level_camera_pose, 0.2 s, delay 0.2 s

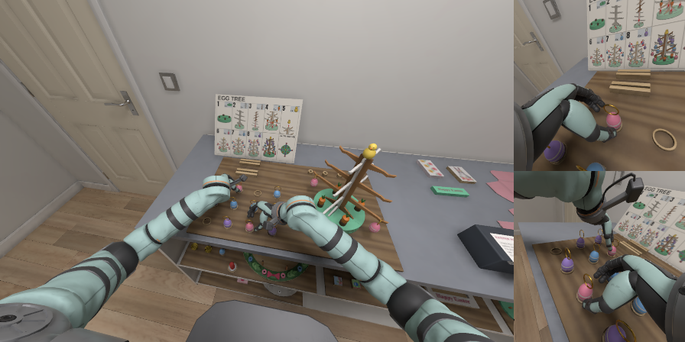R -16 530 294, -47 87 -17, -33 0 94, 40, tips 12 13 105, 20 65 106, 6 66 105. L -95 530 450, 41 86 29, 57 0 -82, 40, tips 13 -13 105, 20 -65 105, 6 -66 105. Base. Head 10 41. Camera 584, -1 70 71, 100 1 0
R496633323453587483467500594040t500500500i500500500m500500500 L476633363541586529557500418040t500500500i500500500m500500500 B500500500 E500500

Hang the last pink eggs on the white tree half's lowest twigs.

R495633323453587483467500594040 L477634363541586529557500418040t500500499
